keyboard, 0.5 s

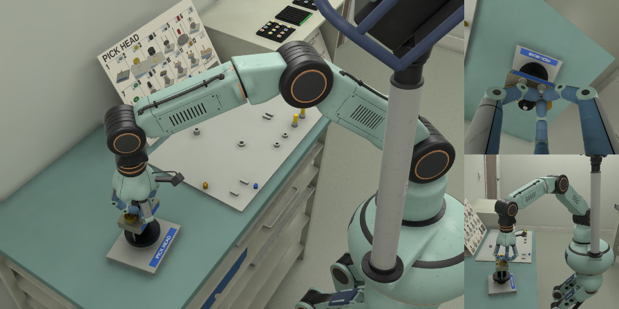R -195 882 705, 0 100 1, -52 1 -85, 7, tips 0 -12 132, 10 6 131, -10 6 132. Base. Camera 1041, 1 70 71, 100 -1 0

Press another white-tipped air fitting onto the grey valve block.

> d1 r7 x1 thumb 0 -13 9 index 16 9 13 middle -16 9 14
